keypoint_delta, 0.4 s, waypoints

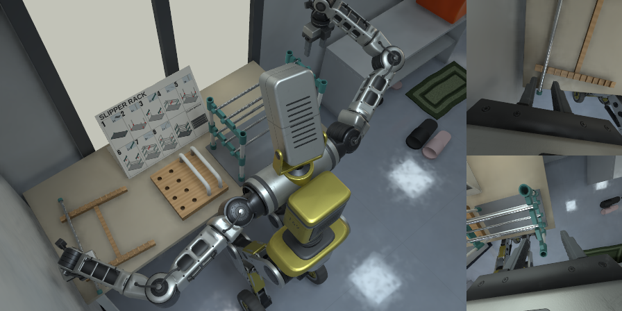R 296 1164 1191, 0 100 0, 79 0 61, 64. L -489 1455 465, -10 98 17, 86 0 51, 30. Base. Camera 1573, 0 85 53, 100 0 0

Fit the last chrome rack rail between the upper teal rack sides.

R500500500 L435557608500500500500500500 B500500500
